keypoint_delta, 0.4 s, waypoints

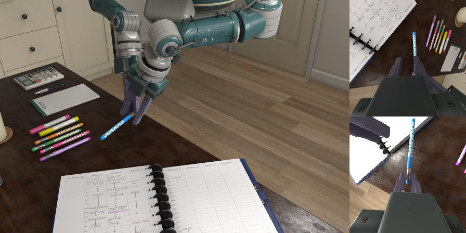R -119 481 816, 6 89 -46, -82 30 48, 12. L -113 439 720, -39 89 23, -78 -45 44, 28. Camera 595, -1 53 85, 100 2 0

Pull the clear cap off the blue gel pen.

R513497499502499502522493488 L493516501490493499489497502
